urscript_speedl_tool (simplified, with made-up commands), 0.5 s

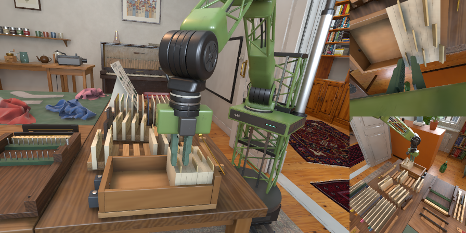R 28 243 383, 0 100 0, 98 0 17, 16. Base. Camera 346, 2 31 95, 100 -7 0

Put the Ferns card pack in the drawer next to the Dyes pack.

speedl(in_tool([0.204, 0.021, -0.014, 0.00, 0.00, 0.06]), a=5)
rq_move(216)
set_base([0.000, 0.000, 0.000])
